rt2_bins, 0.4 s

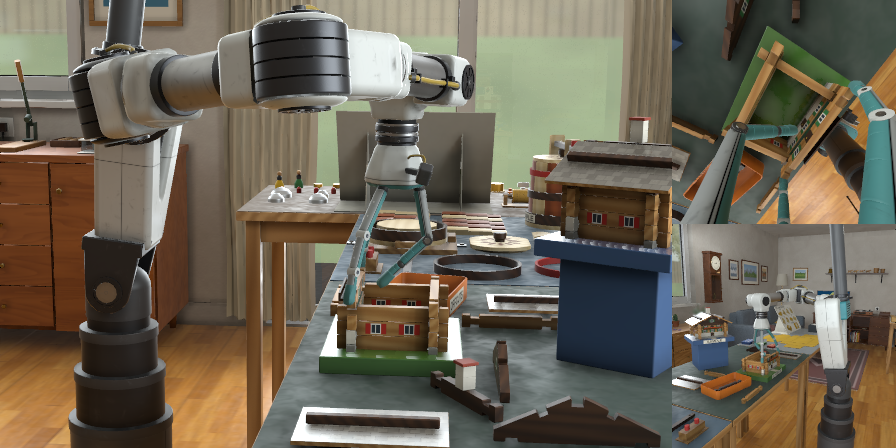R 432 -136 95, -1 0 -100, -100 4 1, 144, tips 0 17 189, 95 54 194, -95 54 194. Base. Camera 432 -1606 425, -5 99 -16, 100 6 1

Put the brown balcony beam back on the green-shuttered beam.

0 128 128 122 128 128 128 66 128 128 128 128 128 128 128 128 128 128 128 128
